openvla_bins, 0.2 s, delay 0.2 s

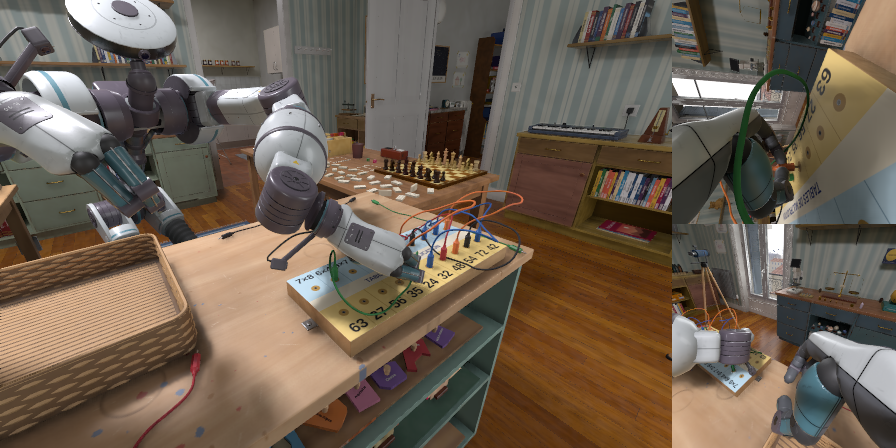R -255 -23 403, 29 64 71, 81 23 -54, 11, tips 24 36 133, 26 80 135, 9 54 93. L 125 84 562, 58 36 73, -72 -19 66, 0, tips 24 -43 133, 28 -68 136, 9 -56 78. Camera 372, -2 -91 -41

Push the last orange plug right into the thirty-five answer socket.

128 128 128 128 128 128 24 128 128 128 128 128 128 128 128 128 128 131 130 128 128 128 0 128 128 128 128 128 128 128 128 128
